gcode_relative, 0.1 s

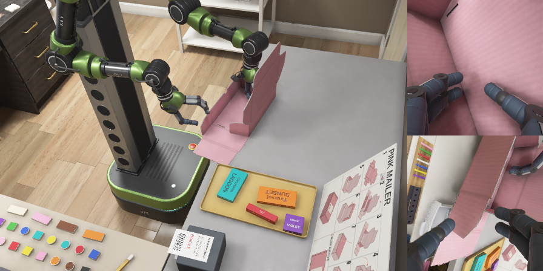R 375 -182 77, 73 24 -64, 55 36 76, 53, tips 0 -36 146, 12 34 147, -12 34 147. L 538 -20 28, 29 -50 -82, -63 54 -56, 28, tips 0 21 144, 12 -24 147, -12 -24 147. Base. Camera 818 -1085 1096, -29 60 -75, 93 35 -9

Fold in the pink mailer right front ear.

T1 G91 G1 X0.0 Y0.0 Z0.0 A0.0 B0.0 C0.0 S53.0
T2 G91 G1 X0.0 Y0.0 Z0.0 A0.0 B0.0 C0.0 S64.8
